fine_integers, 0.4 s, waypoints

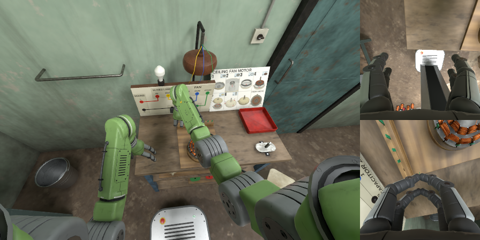R 602 -59 119, 1 0 -100, -96 28 -1, 0, tips 18 -5 145, 18 5 146, -18 6 145, -18 -4 145. L 380 160 187, 0 0 -100, 0 -100 0, 126, tips 18 74 147, 18 -74 147, -18 -74 147, -18 74 147. Base. Camera 107 -7 825, 59 -6 -80, -11 -99 0
60201,-5867,11877,-18761,25101,-71,0,1810,-538,14526,1842,510,14561,-1842,562,14501,-1842,-370,14517,38044,15967,18733,31414,4,-48,12610,1842,7399,14658,1842,-7407,14654,-1842,-7407,14654,-1842,7406,14654,0,0,0

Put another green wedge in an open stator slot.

54090,-5628,11804,-14605,27850,-74,0,1820,1990,12860,1842,-3187,11821,-1842,-2992,11932,-1842,3190,11831,38072,15973,18726,31418,3,-45,12610,1842,7400,14657,1842,-7407,14654,-1842,-7407,14654,-1842,7408,14653,-3,4,0
